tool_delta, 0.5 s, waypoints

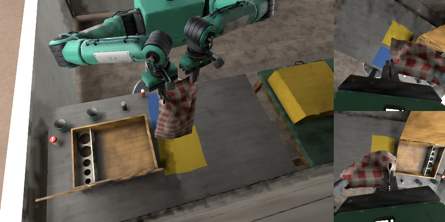R 14 599 377, 8 99 -11, -85 1 -53, 4. L 138 602 455, 8 99 -10, -85 1 -53, 2. Base. Camera 1092, 5 89 46, 100 -6 0

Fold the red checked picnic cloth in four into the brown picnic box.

R505485499498500500499 L506483501499500500501 B494462445
